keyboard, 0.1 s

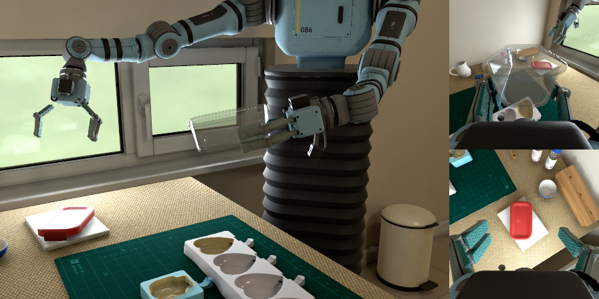R -391 231 1008, -5 88 -47, -100 -7 -2, 120. L 41 186 826, -97 26 0, 0 0 100, 76. Camera 456, 0 25 97, 100 1 0

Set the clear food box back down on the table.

R> r2 L> r3 x10
